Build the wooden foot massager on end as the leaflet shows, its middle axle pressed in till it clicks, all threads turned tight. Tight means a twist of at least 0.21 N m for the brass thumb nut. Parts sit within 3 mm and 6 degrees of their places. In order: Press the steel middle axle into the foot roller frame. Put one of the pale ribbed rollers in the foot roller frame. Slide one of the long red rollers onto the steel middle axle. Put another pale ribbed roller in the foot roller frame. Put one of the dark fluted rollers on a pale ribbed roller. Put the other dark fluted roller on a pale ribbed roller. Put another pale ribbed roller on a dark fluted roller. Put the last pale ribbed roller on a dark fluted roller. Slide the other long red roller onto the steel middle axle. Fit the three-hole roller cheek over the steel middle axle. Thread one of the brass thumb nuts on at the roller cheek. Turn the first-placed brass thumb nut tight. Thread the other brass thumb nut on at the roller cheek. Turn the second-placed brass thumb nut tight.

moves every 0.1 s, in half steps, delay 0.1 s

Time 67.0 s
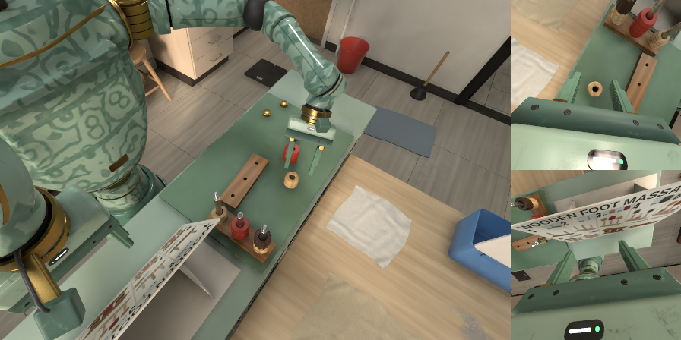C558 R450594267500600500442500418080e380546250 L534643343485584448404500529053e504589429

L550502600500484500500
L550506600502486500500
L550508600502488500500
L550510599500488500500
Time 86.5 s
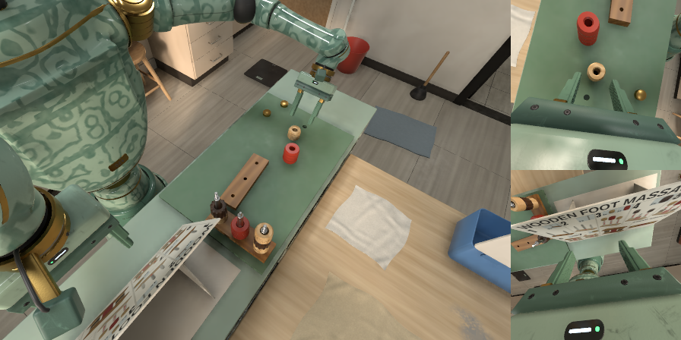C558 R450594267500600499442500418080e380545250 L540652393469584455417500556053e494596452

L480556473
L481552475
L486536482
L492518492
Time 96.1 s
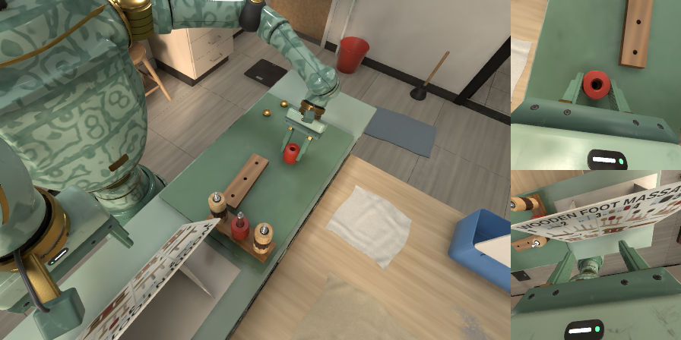C558 R450594267500600499442500418080e380545250 L531660365470584455417500556044e500596440

L497470497
L487450485
L477438468
L466436445
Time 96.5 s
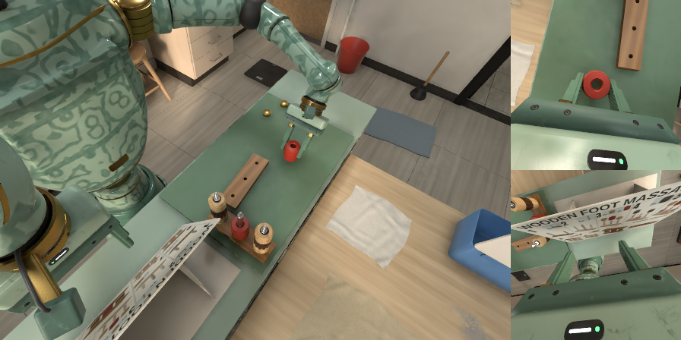C558 R450594267500600499442500418080e380545250 L531654364470584455417500556044e500594441

L456438426
L452440418
L450440418
L449440420
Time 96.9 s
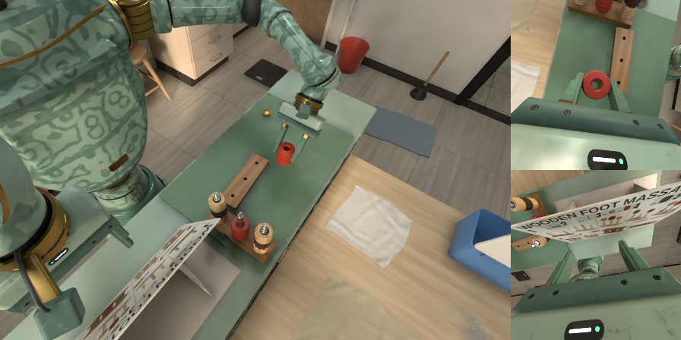C558 R450594267500600499442500418080e380545250 L523642349470584455417500556044e502589435

L451440420
L452440418
L452440418
L453442423
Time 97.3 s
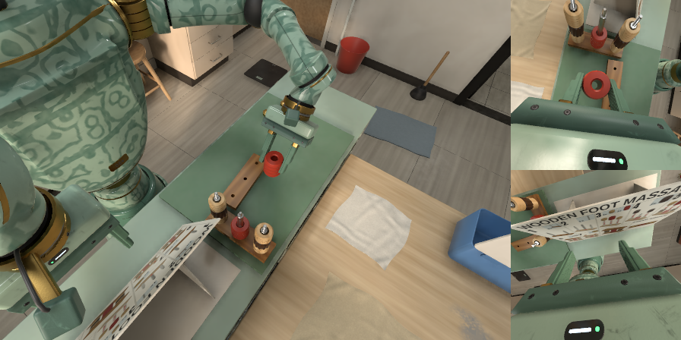C558 R450594267500600499442500418080e380545250 L513629332470584455417500556044e505584424

L457448432
L469462449
L481474469e499478471
L491488486
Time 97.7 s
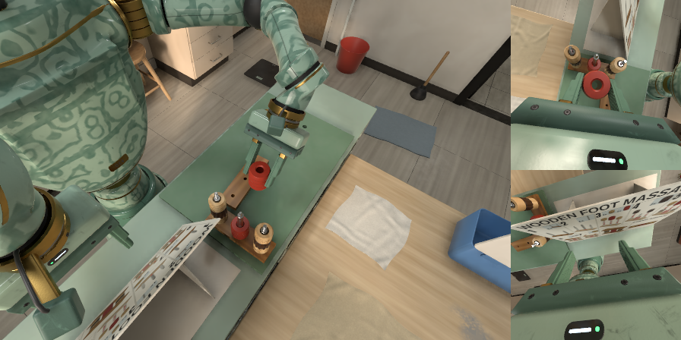C558 R450594267500600499442500418080e380545250 L505619318470584455417500556044e506579413

hold
hold
L500498502
L496498499
L490498489
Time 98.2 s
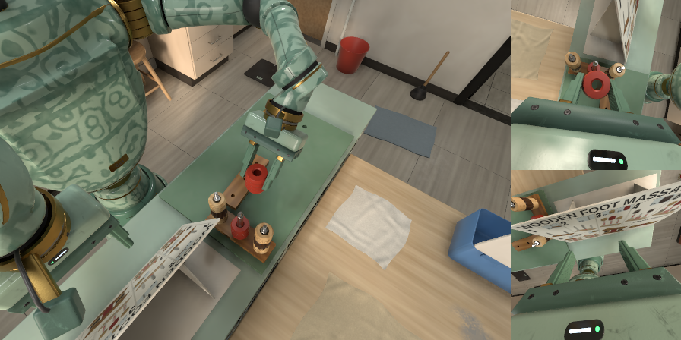C558 R450594267500600499442500418080e380546250 L504618316470584455417500556044e505577411

L481498477
L469500460
L459506447
L465522457500500500500
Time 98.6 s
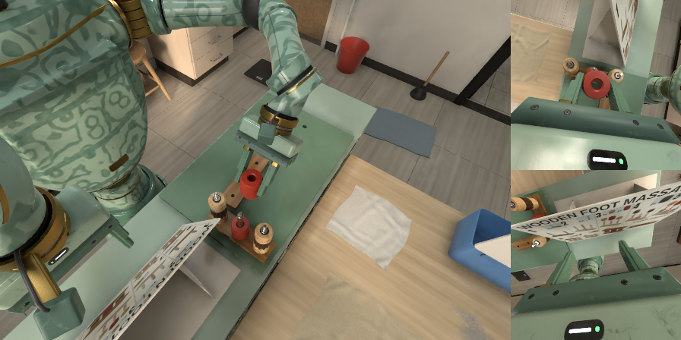C558 R450594267500600499442500418080e380546250 L500618311469584455417500556044e505576407

L477540474
L492550490
L499552498
L500556500
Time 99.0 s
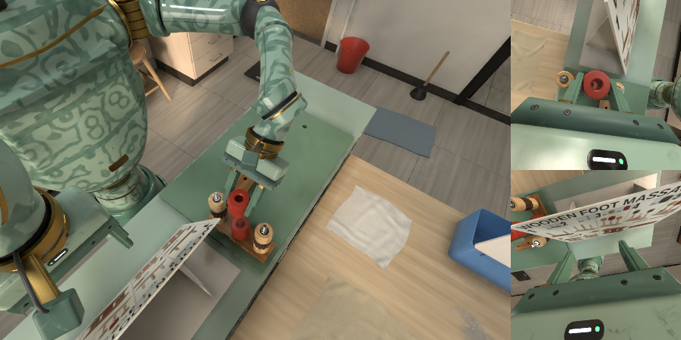C558 R450594267500600499442500418080e380546250 L495625304469584455417500556044e505580401

L498558501
L500554502
L500546502
L500534502
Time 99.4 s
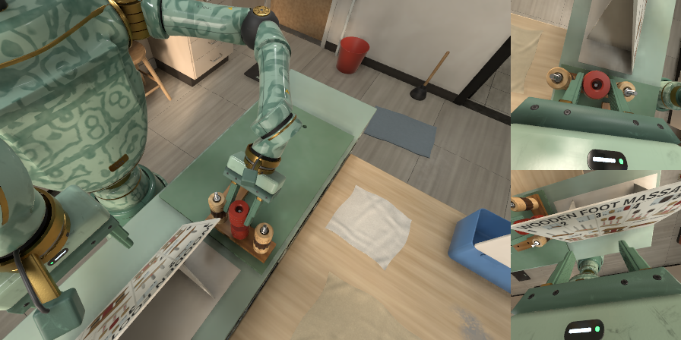C558 R450594267500600499442500418080e380546250 L495637304469584455417500556044e505586401

L500522500
L500510500
hold
hold
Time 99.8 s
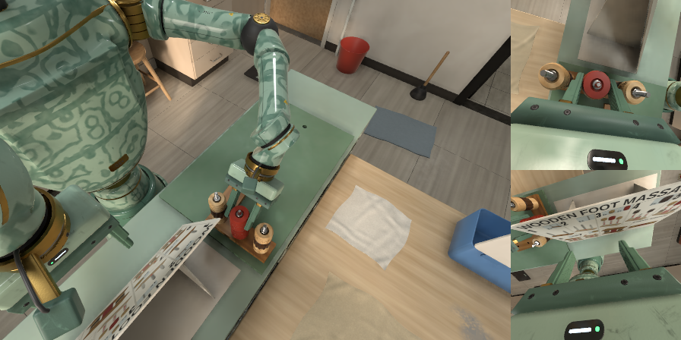C558 R450594267500600499442500418080e380546250 L495642304469584455417500556044e505589400

L498498501500500500510
L498498501500500500508
hold
hold
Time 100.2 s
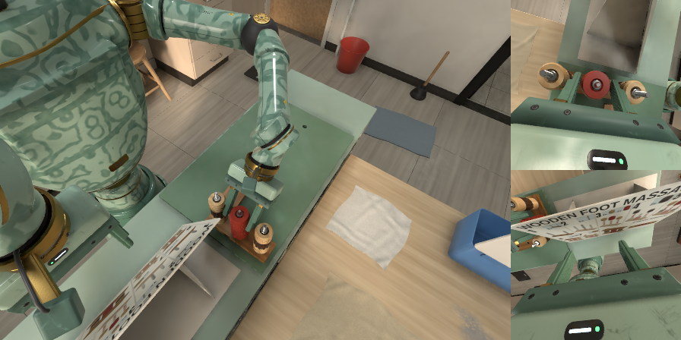C558 R450594267500600499442500418080e380546250 L495642304469584455417500556052e505589400

L501498502
L507496512
L516492527
L530486548
L538486571502500499518
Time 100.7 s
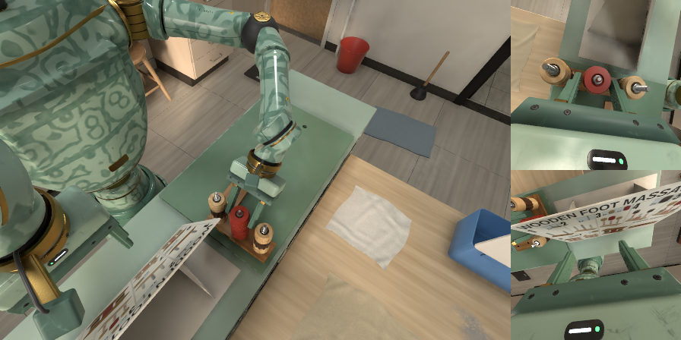C558 R450594267500600500442500418080e380546250 L497642307470584455417500556052e505589403

L530502589507498496500
L513524602510496494500
L501536607512494493500
L499540609514494491500
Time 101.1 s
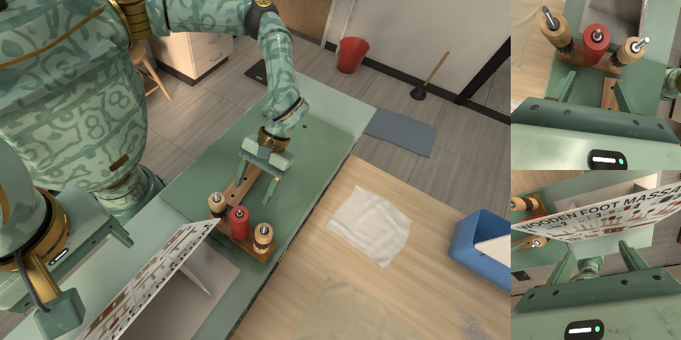C558 R450594267500600500442500418080e380546250 L503642324473586457416500555070e506588418

L499540605516496492500
L499536597514496493500
L499526572511496497500
L499518547507498498500
